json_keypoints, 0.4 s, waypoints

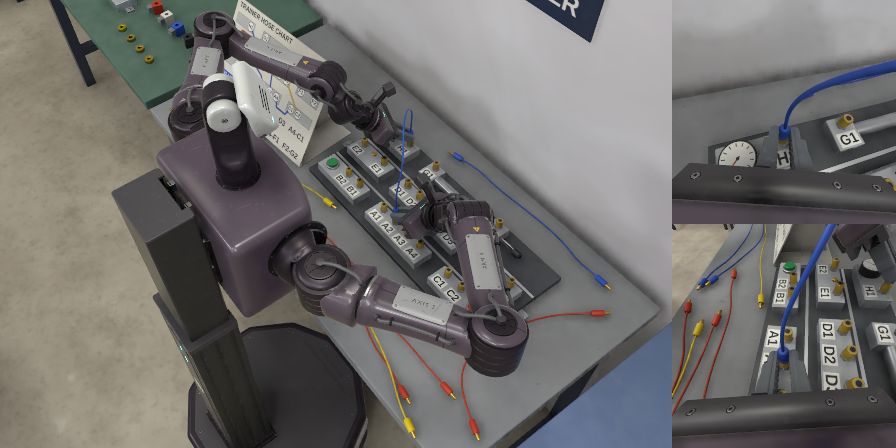R 381 -57 81, -10 75 -65, 99 15 3, 12. L 552 123 82, 70 -25 -67, -34 -94 -1, 12. Base. Camera -255 -766 1333, 33 50 -80, 81 -59 -4
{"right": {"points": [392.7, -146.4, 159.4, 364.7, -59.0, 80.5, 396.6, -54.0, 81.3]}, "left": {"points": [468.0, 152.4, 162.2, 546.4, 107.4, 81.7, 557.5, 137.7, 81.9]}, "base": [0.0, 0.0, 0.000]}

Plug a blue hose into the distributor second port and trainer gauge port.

{"right": {"points": [392.4, -144.6, 149.5, 369.5, -57.7, 69.4, 389.3, -54.4, 69.8]}, "left": {"points": [467.5, 151.0, 151.1, 546.6, 112.7, 68.8, 553.4, 131.5, 69.0]}}
